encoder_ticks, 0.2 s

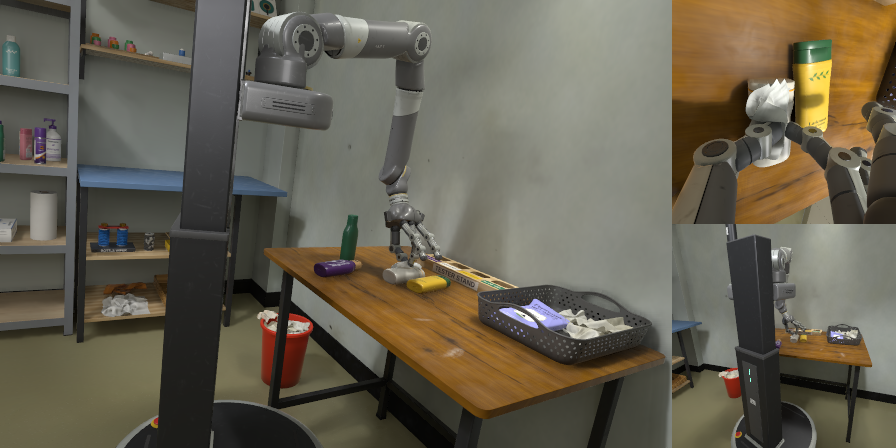R joints -25 71 11 100 120 -45 -2, 504 161 820, 16 -42 -89, 33 -83 45, 0, tips 0 -13 175, 30 95 176, 0 9 178, -30 95 176. Torso joints 968. Base. Camera -46 -1096 1162, 23 95 -19, 97 -21 13
1760,2857,2169,3180,3413,1533,2024,0,0,-13,175,30,95,176,0,9,178,-30,95,176,968,0,0,2048

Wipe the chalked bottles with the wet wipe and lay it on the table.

1736,2843,2148,3239,3367,1570,2085,0,0,5,167,30,95,176,0,-20,162,-30,95,176,968,0,0,2048
